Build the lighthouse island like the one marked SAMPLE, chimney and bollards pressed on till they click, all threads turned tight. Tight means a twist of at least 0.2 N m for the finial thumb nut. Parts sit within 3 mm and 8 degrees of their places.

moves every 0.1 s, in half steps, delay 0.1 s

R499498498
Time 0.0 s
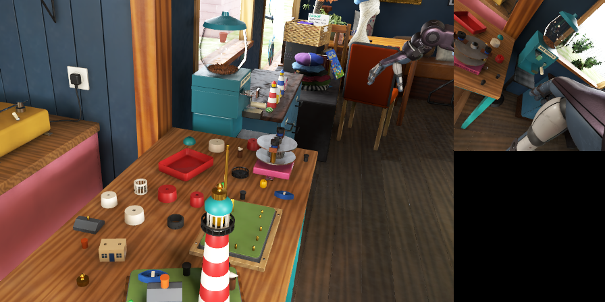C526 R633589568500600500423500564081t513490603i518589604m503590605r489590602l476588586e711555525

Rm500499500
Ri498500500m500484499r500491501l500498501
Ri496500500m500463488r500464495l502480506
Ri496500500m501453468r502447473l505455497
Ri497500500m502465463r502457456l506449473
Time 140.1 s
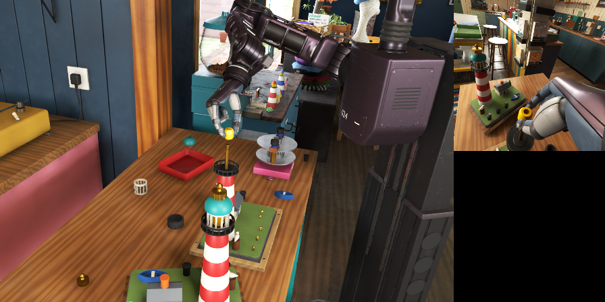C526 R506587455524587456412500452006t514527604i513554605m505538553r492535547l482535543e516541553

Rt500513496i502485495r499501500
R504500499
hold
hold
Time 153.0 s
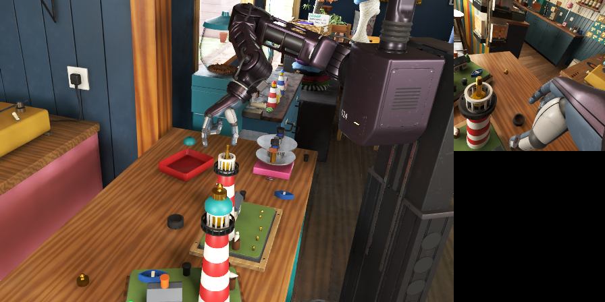C526 R501603477506594467402500482038t512504605i512574606m505536562r492533554l482533549e518545561

R485542605502512499500r500501501e551536592
R484540605504512499500e558530588
R483540603504510501500e562530580
R483540603504510501500e566534574
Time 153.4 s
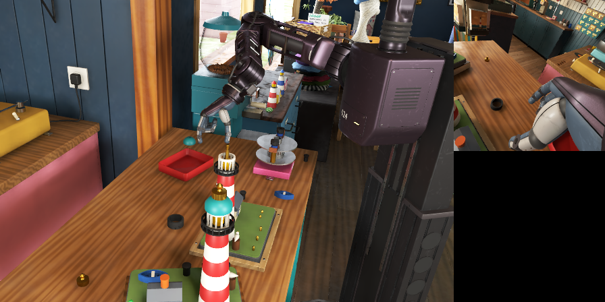C526 R497612499504595468400500490039t512504605i512574606m505536562r492534555l482533550e528553580

R484540605503512501500e573534570
R484538605502512499500e578536566
R484538605502512499500e577540556
R482536606504512501500
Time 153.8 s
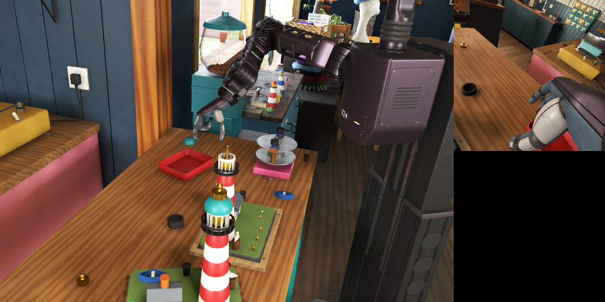C526 R493621523501595469400500498039t512504605i512574606m505536563r492534555l482533550e546562597

R482536606504512501500
R482536606503512501500
R482538608502512499500
R482536608502512499500
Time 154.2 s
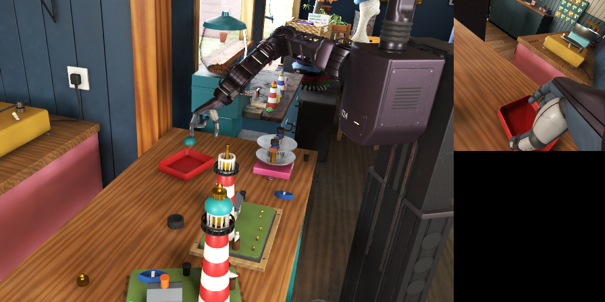C526 R489628545498596471400500507039t512504605i512574606m505536563r492534555l482533550e558566603

R482534608504514501500
R482534606504514501500
R484534605504512501500
R482534606503512501500
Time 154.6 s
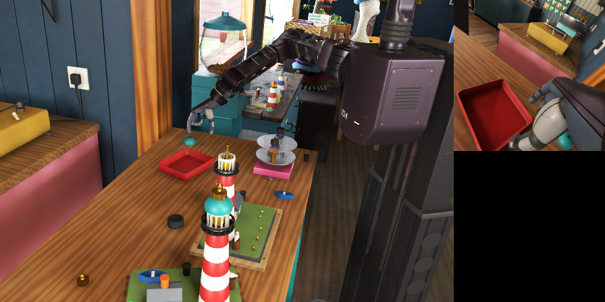C526 R485635564496596473401500515039t512504605i512574606m505536563r492534555l482533550e563567605

R482534608503514501500
R481534604504514501500
R482534600504512499500
R485528584502510499500
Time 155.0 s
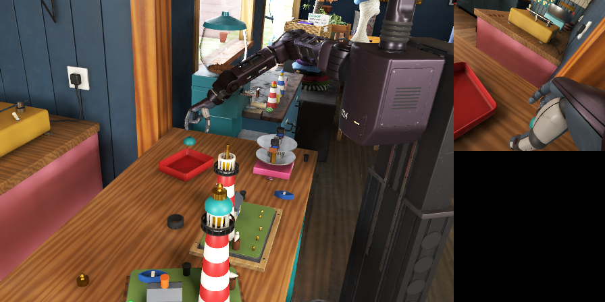C526 R481642586494597475403500523039t512504605i512574606m505536563r492534555l482533550e564568606

R490522563503508501500
R495512535
hold
hold
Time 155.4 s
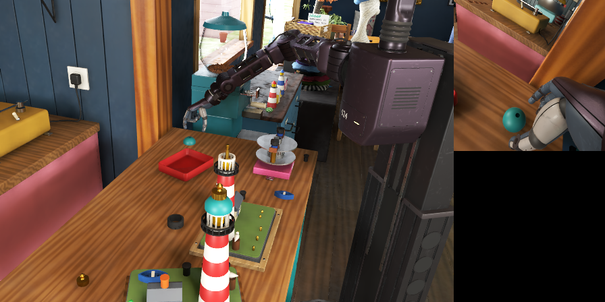C526 R479647600493597476404500528039t512504605i512574606m505536563r492534555l482533550e561569604

hold
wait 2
R501498496
hold
R501496496
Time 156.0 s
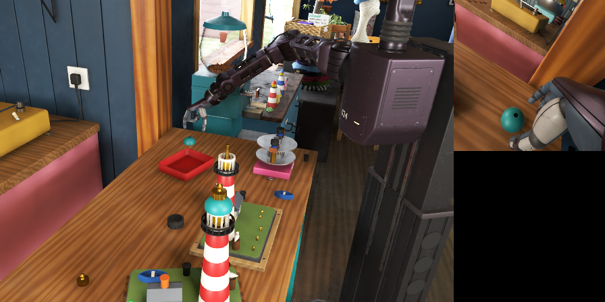C526 R479647600493597477404499528039t512504605i512574606m505536563r492534555l482533550e561569604

R501498496
hold
hold
R492514496
R482530498
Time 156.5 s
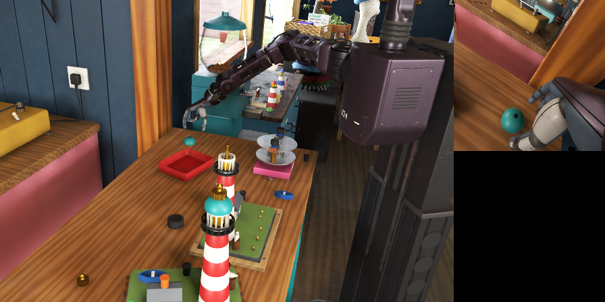C526 R478647600492597476404499528039t512504605i512574606m505536563r492534555l482533550e560569604

R482540496
R485542493
R492540490e476522485
R498536488e483524489
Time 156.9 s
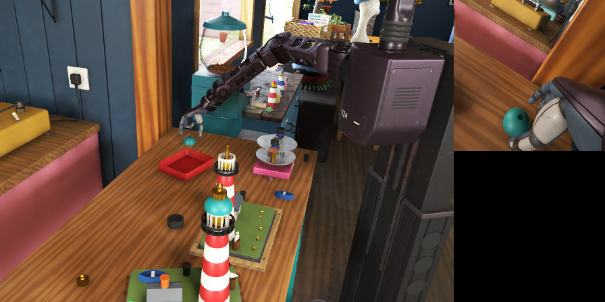C526 R475654599493597476404500528039t512504605i512574606m505536563r492534555l482533550e554571601

R501522491
hold
hold
Rt500504500i500497500
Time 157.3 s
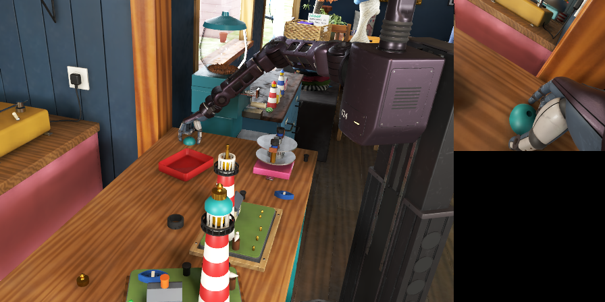C526 R474659598493597477404500528039t512504605i512574606m505536563r492534555l482533550e551574600

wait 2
Rt500504500i500497500
Rt500504500
Rt500504500i500497500
Rt500504500i500496500
Rt500504500
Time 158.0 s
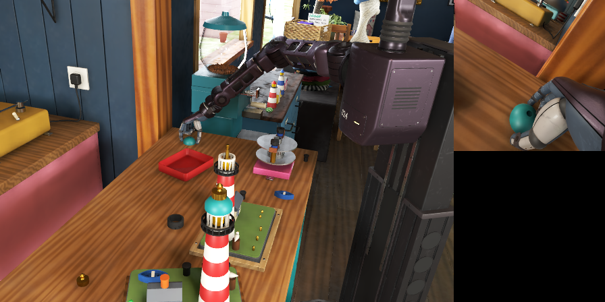C526 R474659598493597476404500528031t513508605i512568606m505536563r492534555l482533550e551574600

Rt500504500i500495500
Rt500505500i500494500
Ri500494500
Ri501495499
Rt500510499i501490498m500500498r500500498l501500498
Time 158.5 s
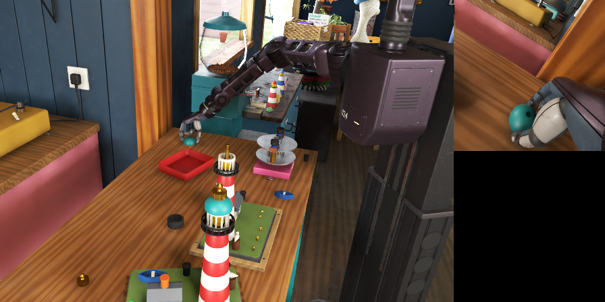C526 R474659598493597477404499528028t513510605i512565606m505536563r492534555l482533550e551574600

Rt501516498i502485497m500500497
R502496495r500500497
R502482495t501518497i502484496m500500497l500500498
R502464489t500515498i501486497m500500497r500500498
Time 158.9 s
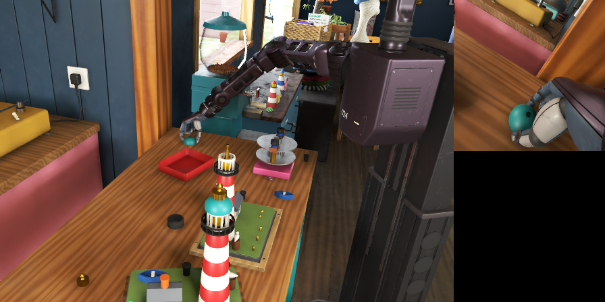C526 R474658598493597476404500528026t513511605i513563605m505536559r492534552l482533548e552573600

R507448466500498500500t500510499i500491499r500500498l500500498
R513442438t500508499i500493499m500500497r500500498l500500498
R515442416501496502500t501509499i501492499r500500498
R515448404501496502500t501510499i502489498m500500498r500500498l500501498
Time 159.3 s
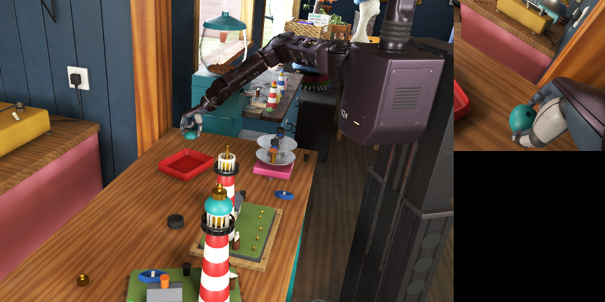C526 R476649590493597476404500527026t512511605i512564606m506537556r492534550l482533546e557570603

R516454399501494502500t501512499i502488498m500501498
R515458395500494500500t501514498i502486497r500501498l500501498
R516460393500494500500t501515498i502485497m500501498
R516462393500494500500t501517497i502484496l500501499
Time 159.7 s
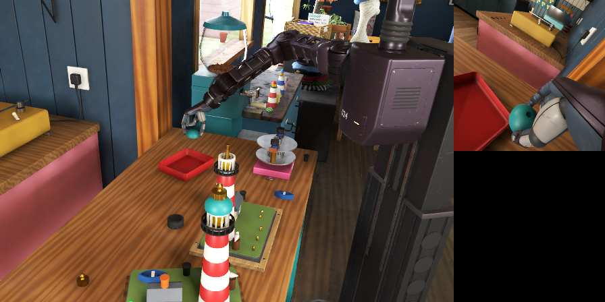C526 R479639570493597477403498524026t513511605i513563605m506537554r492534548l482534544e559568604

R516462393r499501499
R514462394498494501500
R513464392498494501500i501484497r499501499e455494482
R512466394500494500500
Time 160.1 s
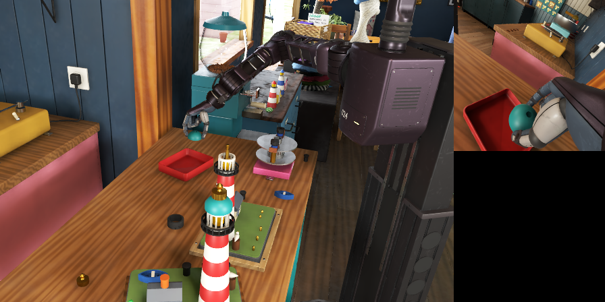C526 R482631547493597476402498520026t513511604i513563605m506538553r491535547l482535543e552568601

R512464394501494502500
R512464394
R512462394500496500500
R512462394500494500500e429488442
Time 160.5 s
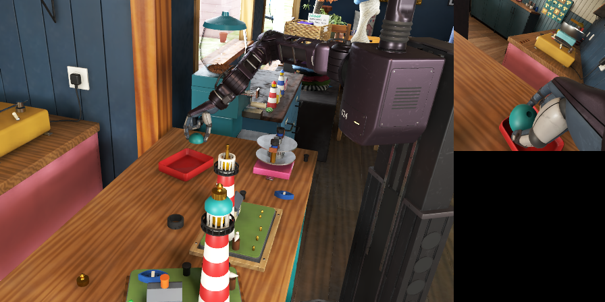C526 R485624526493597476401497517026t513512604i512563605m506538553r491536547l482535543e539568592

R509460393500494500500
R508460394500494500500
R506458396
R506458403500496500500
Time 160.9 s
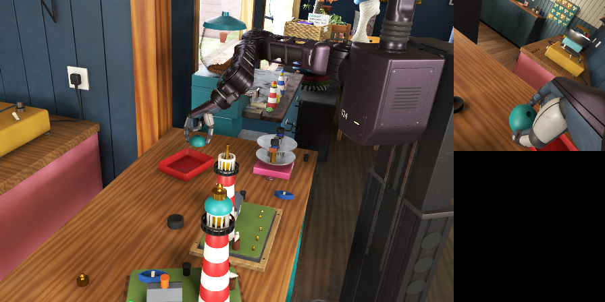C526 R486617507494597476401497513026t513512604i512563605m506538553r491536547l482535543e528565582

R505464418501496502500t501514498i502486497e454424423
R504472439t501512499i502487498e470416438
R501480468t500511499i501489498e487446469
Rt500509499i501491499e497488491
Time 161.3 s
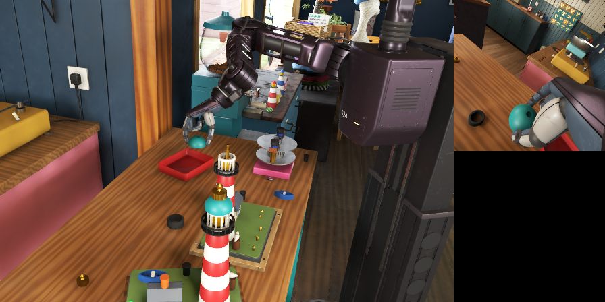C526 R487610492493597477401496512027t513511605i513563605m506538553r491536547l482535543e519554567

Rt500508499i500492499m500500501r500500501
Ri501492499
Rl500499501
Rm500500501r500500501 B499502497
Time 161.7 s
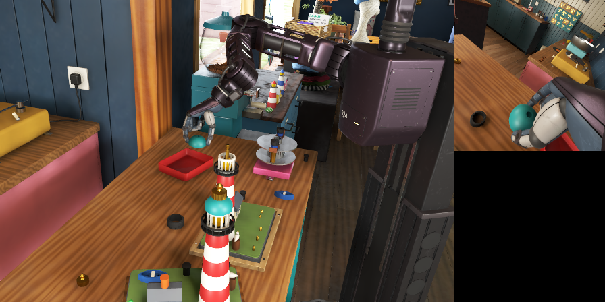C526 R487610492494597476401496512027t513511604i512564606m506538553r491536548l482535543e518553566

B496507489
B492514478
B488522467
B485529457
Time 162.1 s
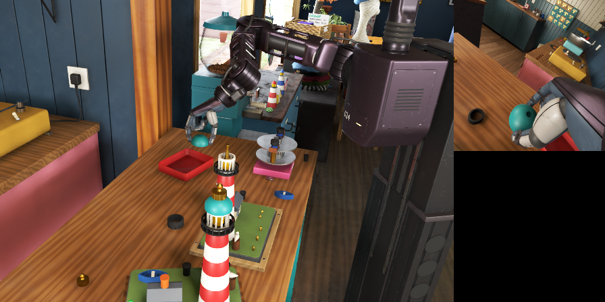C526 R491610495492597477402496518027t513511604i513564606m505538554r491535548l481534544e527553566

B482535447
B479540438
B477545432
B476548428
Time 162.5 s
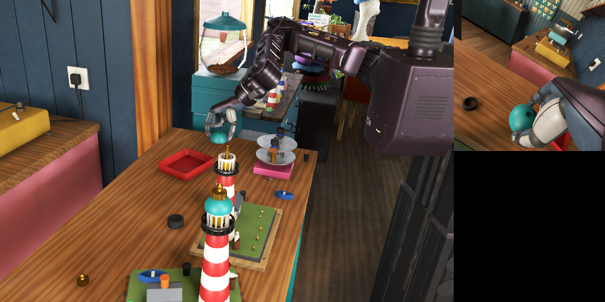C526 R503610501489597478406496533027t513511604i513564606m505538554r491535548l481534544e546553566

B475550424
B474552422
B474552422
B475551424
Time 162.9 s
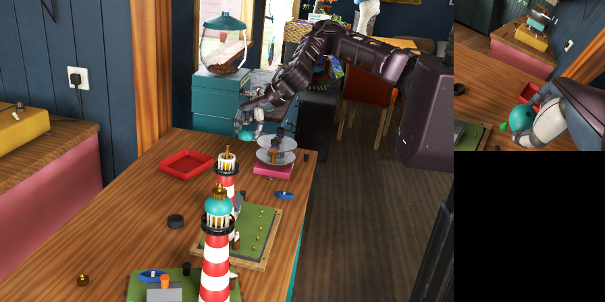C526 R522610507484597481416496554027t513511604i513564606m505538554r491535548l481534544e578553561

R499500498 B476548428
B478543435
B480538441
B483533450
